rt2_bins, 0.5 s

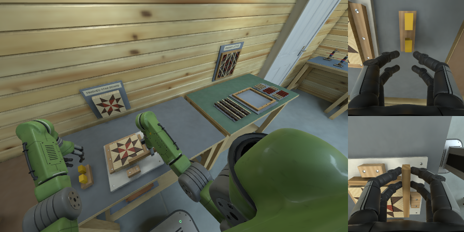R 474 -115 94, 0 0 -100, -100 0 0, 13, tips 18 -14 146, 18 15 146, -18 15 146, -18 -14 146. L 609 273 122, 0 0 -100, -5 100 0, 28, tips 18 22 146, 18 -22 146, -18 -22 146, -18 22 146. Base. Camera 105 -41 724, 62 -36 -70, -50 -86 0

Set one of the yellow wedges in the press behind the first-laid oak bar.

0 127 129 98 129 128 131 255 128 128 128 128 128 128 128 128 128 128 128 128 126 131 91 128 128 128 203 128 126 128 128 130 128 128 130 128 128 126 128 128 128 128
